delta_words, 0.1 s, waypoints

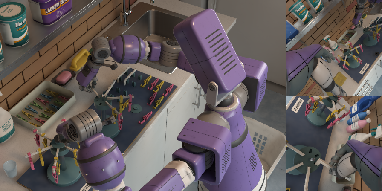R -210 1252 1395, 9 91 40, -78 32 -54, 2, tips 15 39 124, 24 55 125, 6 56 125, -10 43 56. L -197 1028 875, 0 100 0, 62 0 -78, 90, tips 15 6 124, 23 -99 125, 6 -99 125, -10 -40 66. Base. Camera 1477, 1 68 73, 100 -1 0

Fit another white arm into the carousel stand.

R right 1 down 2 near 2 tipaway 0 close 2t501510497i499494498m500495498r500500500 L right 0 open 1t500500500i500500500m500500501r500500500 B500500500
